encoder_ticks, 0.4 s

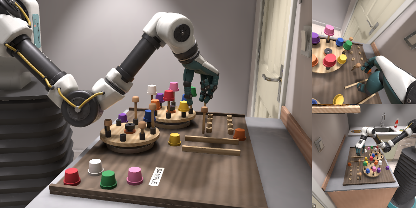R joints 40 15 103 35 -105 -16, 555 -252 131, -1 1 -100, 86 51 0, 40, tips 15 19 124, 24 74 125, 6 74 126, -9 40 66, -22 39 59. Torso joints 365. Base. Camera 320 -1086 350, 13 96 -26, 99 -14 0
2499,2224,3215,2448,849,1867,40,15,19,124,24,74,125,6,74,126,-9,40,66,-22,39,59,365,0,0,2048

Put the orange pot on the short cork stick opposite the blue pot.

2599,2142,2932,2254,1033,1876,40,15,19,124,24,74,125,6,74,125,-9,40,66,-22,40,59,365,0,0,2048
